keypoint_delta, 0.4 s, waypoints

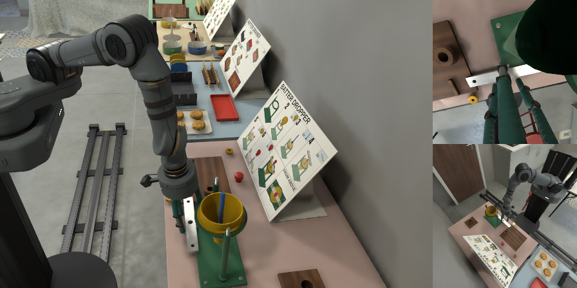R -48 760 638, 14 99 3, 62 -6 -79, 56. Base. Camera 1541, 3 60 80, 100 -5 0

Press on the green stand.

R501512500501500499501499499 B500500500
